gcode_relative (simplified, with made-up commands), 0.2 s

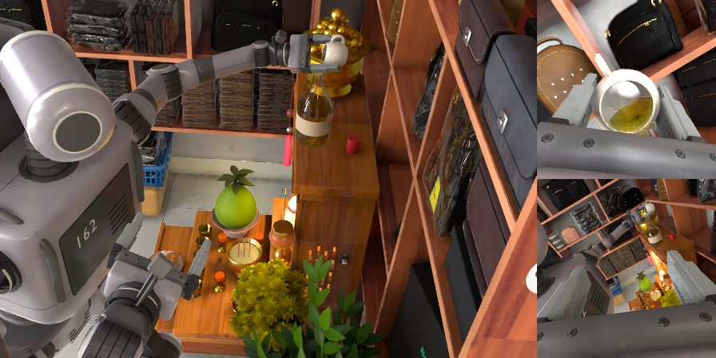R 358 -113 1265, -13 99 -7, 96 11 -26, 94. L 378 781 1118, 98 10 18, 20 -73 -66, 69. Camera 681 -650 1913, -24 72 -65, 94 35 4

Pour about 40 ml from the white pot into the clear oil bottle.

T2 G91 G1 X-0.8 Y-0.9 Z0.9 A0.6 B-1.6 C0.1 S63.2
